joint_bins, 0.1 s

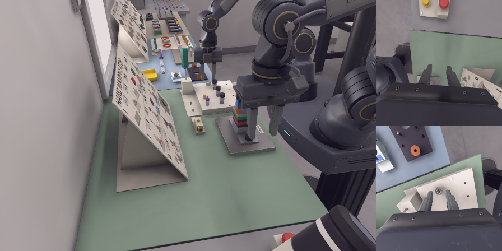R joints -2 16 -13 118 -24 45 -69, 372 -289 843, 0 0 -100, -97 25 0, 33. L joints -14 4 -19 103 -20 73 -89, 380 305 983, 0 0 -100, 100 0 0, 36. Torso joints 430. Base. Camera 587 753 1323, -10 -82 -56, -99 14 -4

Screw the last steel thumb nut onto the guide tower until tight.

130 133 127 130 127 121 129 76 128 128 128 128 128 128 128 84 128 128 128 128
